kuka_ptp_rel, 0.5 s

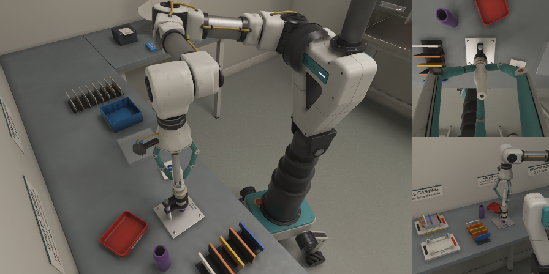R joints 103 12 -85 107 99 -94 -166, 491 114 175, 0 0 -100, -14 -99 0, 21, tips 0 -16 199, 16 9 199, -14 9 199. Torso joints 294. Camera 529 512 732, -19 -68 -71, -96 26 1

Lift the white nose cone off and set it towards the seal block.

PTP_REL {A1 3.93, A2 -0.39, A3 4.56, A4 -2.07, A5 5.04, A6 -4.26, A7 -0.37}
GRIP(6.6)
SET_middle({middle_x -0.3, middle_y -1.5, middle_z -0.1})
